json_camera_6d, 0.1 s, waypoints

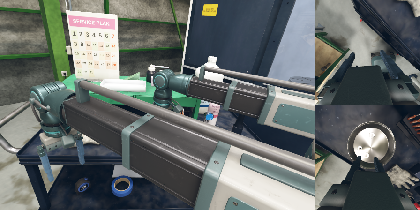R 8 122 697, -7 90 44, 79 -22 57, 40. L -276 192 508, -7 90 44, 66 -29 70, 80. Camera 1346, 7 -89 -44
{"right": {"position": [0.008, 0.122, 0.697], "rotation": [-0.604, -0.388, 0.696, 0.794, -0.218, 0.567], "gripper": 0.040}, "left": {"position": [-0.276, 0.192, 0.508], "rotation": [-0.750, -0.338, 0.568, 0.657, -0.289, 0.696], "gripper": 0.080}}

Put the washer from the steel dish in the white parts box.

{"right": {"position": [0.006, 0.124, 0.692], "rotation": [-0.490, -0.412, 0.768, 0.869, -0.164, 0.467], "gripper": 0.040}, "left": {"position": [-0.276, 0.192, 0.507], "rotation": [-0.750, -0.339, 0.568, 0.657, -0.289, 0.696], "gripper": 0.080}}
